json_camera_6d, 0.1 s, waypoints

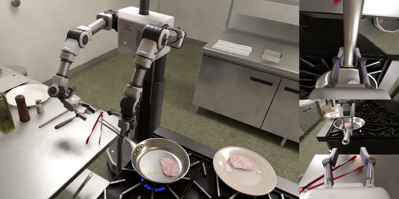R -309 74 1233, 83 53 -18, -46 46 -76, 60. L -125 190 1199, -17 80 58, 49 -45 75, 24. Camera 917, 8 -83 -55
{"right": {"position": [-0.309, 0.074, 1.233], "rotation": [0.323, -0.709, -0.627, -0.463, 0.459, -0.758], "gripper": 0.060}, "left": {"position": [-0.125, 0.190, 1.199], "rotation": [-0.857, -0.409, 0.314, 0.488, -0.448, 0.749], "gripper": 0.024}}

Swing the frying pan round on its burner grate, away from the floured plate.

{"right": {"position": [-0.293, 0.086, 1.223], "rotation": [0.326, -0.710, -0.624, -0.437, 0.472, -0.766], "gripper": 0.060}, "left": {"position": [-0.130, 0.194, 1.190], "rotation": [-0.883, -0.385, 0.268, 0.436, -0.463, 0.772], "gripper": 0.000}}
